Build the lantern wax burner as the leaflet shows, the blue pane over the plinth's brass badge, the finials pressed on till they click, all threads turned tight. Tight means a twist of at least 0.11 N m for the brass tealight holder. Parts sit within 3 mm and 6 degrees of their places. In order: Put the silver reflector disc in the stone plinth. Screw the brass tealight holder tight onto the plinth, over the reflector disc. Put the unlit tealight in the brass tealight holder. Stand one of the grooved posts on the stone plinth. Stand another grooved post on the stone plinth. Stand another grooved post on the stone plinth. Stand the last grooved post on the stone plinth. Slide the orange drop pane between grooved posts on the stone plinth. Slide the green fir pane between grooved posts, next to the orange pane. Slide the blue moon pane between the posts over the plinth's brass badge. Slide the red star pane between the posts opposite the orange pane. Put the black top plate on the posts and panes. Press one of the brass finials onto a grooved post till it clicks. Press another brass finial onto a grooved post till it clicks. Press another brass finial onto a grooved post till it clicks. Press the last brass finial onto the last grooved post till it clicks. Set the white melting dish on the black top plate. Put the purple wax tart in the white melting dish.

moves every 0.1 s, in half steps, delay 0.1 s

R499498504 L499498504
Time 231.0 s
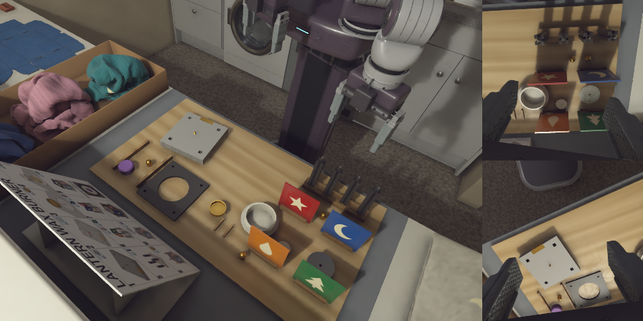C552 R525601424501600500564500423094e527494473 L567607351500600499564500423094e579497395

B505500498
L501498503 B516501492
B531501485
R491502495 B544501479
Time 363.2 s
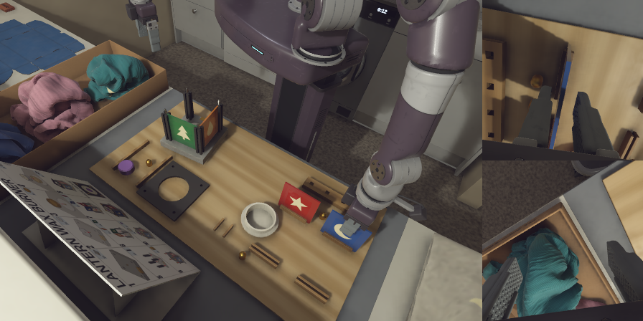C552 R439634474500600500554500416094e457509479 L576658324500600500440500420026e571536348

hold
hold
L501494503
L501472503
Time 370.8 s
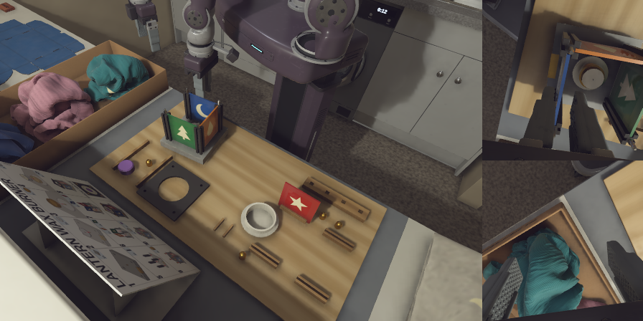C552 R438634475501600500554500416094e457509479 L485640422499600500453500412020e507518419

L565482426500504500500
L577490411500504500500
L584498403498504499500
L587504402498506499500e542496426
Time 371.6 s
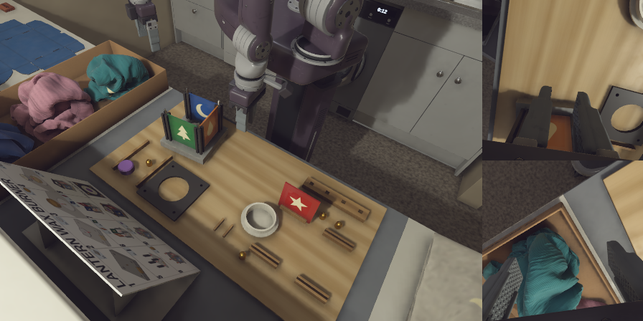C552 R438634474500600500554500416094e457509479 L517639384500600500447499415026e523513392

L582508402502508501500
L583512400500510500500
L581514399499508502500
L580516401499504502500
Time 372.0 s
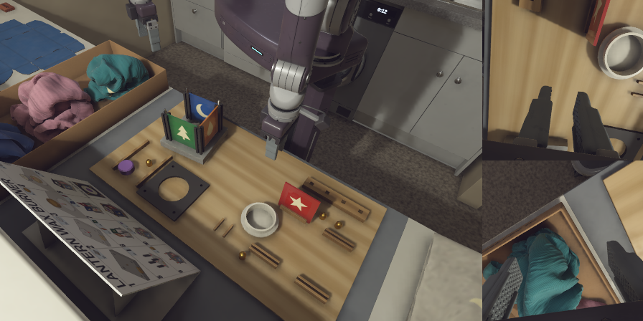C552 R439634474500600500554500416094e457509479 L535642364500600500443500418026e536516373

L577516398499504502500
L569516410498504499500
L556514427
L534508453496502499500
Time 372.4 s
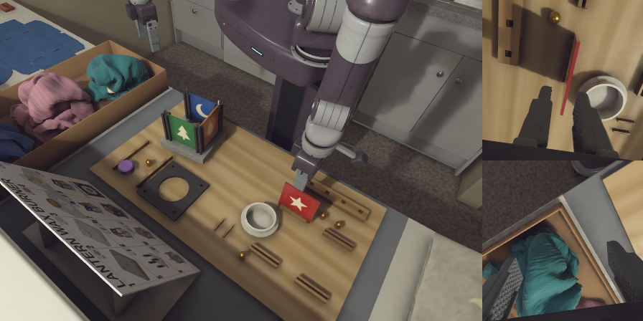C552 R439634474500600500554500416094e457509479 L550648345499600501441500419026e550521352

L515504476
hold
hold
hold
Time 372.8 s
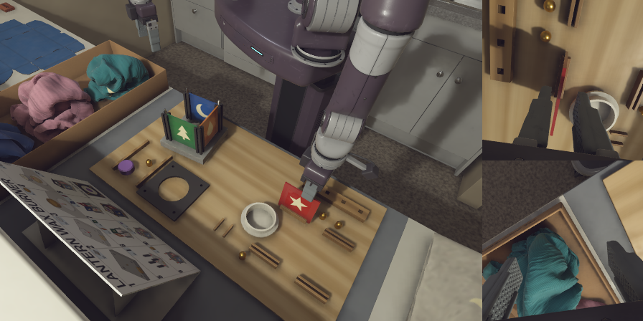C552 R439634474500600500554500416094e457509479 L553649341500600500440500420026e554523349

hold
hold
hold
L499498502
hold
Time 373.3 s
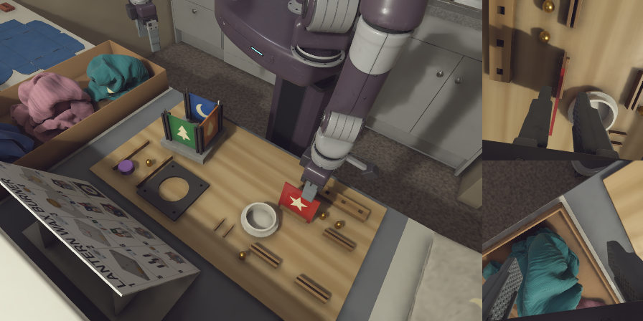C552 R439634474500600500554500416094e457509479 L553649341500600500440500420026e554523350

L499498502
hold
hold
L493504508500500500508
L484512514
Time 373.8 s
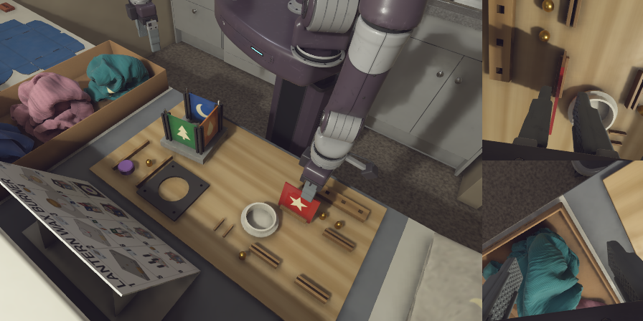C552 R439634474500600500554500416094e457509479 L553649341500600500440500420026e554523350

L483522517
L486532516
L492532510500500500500
L499528504
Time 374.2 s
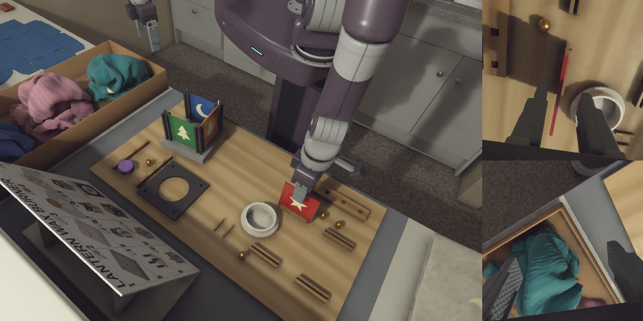C552 R439634474500600500554500416094e457509479 L549655343500600500440500420034e551527352

L501518503
L501510503
L502504501
L502500501500500500466
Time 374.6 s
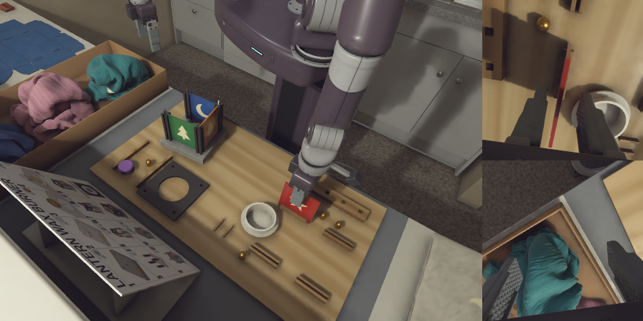C552 R439634474500600500554500416094e457509479 L549659344500600500440500420034e550532352

hold
hold
hold
L501496503
L501474503
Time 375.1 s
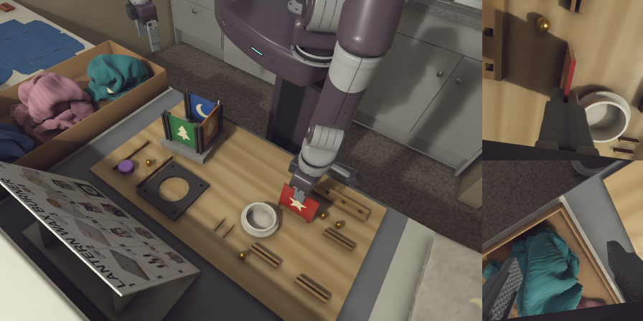C552 R439634474500600500554500416094e457509479 L549659343500600500440500420003e550532351

L497448503500498500500
L480440520500492500500
L457444542500482500500
L437442558500470500500
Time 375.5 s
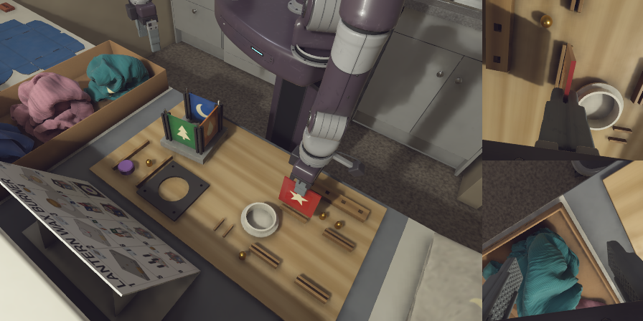C552 R439634474500600500554500416094e457509479 L548650345500600500442500418003e549524355

L426442571500462500500
L419444577501456498500
L418444575503450499500
L415444571503446499500
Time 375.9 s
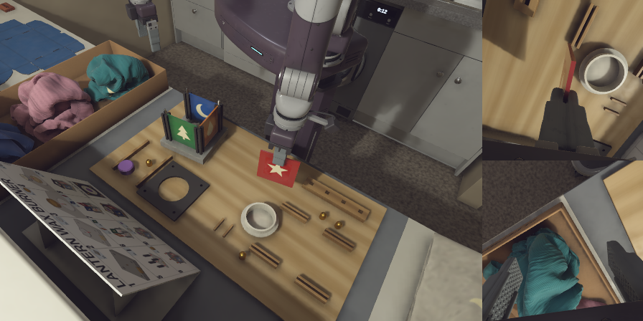C552 R439634474500600500554500416094e457509479 L532639359500600499466499406003e535512366

L412442572502442501500
L412444572502440501500
L412444574502440501500
L419444583501436498500
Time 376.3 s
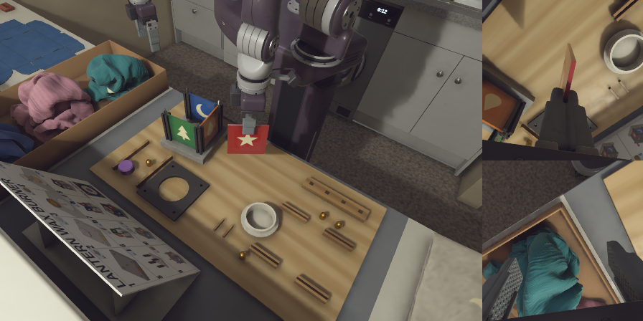C552 R438634474500600500554500416094e457509479 L515630373499600499502499400003e522503382

L409452580500438500500
L409460580502440501500
L408464579503442503500
L409468580503444503500
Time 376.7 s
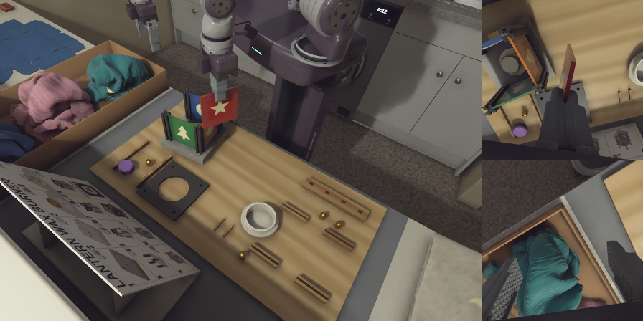C552 R439634475500600500554500416094e457509479 L495618392501600498550498413003e522498400

L409472582501448503500
L414484579502456501500
L423498572501464503500
L440512555501472503500
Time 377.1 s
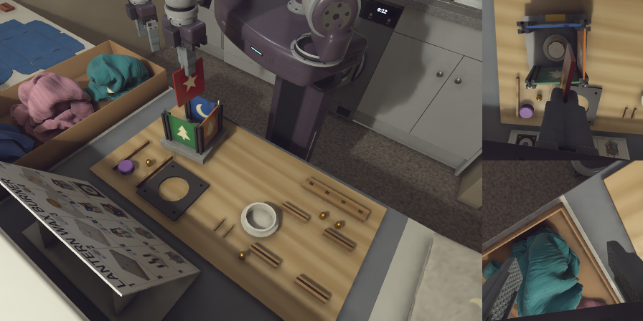C552 R438634474500600500554500416094e457509479 L475613409501600499578498438003e516500409

L459520536501482503500
L477528522501488503500
L490532511501490503500
L498528506
